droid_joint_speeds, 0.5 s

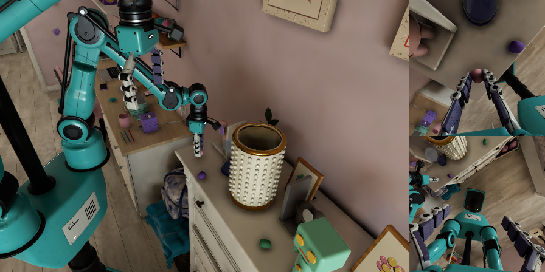R joints -27 10 60 0 90 27, 431 27 474, 0 0 -100, 0 -100 0, 116. L joints 25 21 138 0 90 -23, 438 367 50, 0 0 -100, 3 -100 0, 27. Torso joints 483. Camera 733 -480 779, -25 77 -59, 95 30 0

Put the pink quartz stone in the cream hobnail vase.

[0.00, 0.01, 0.00, 0.00, 0.00, 0.00, 0.00, -0.12, -0.25, -0.74, 0.00, 0.00, 0.12, 1.00, 0.000]
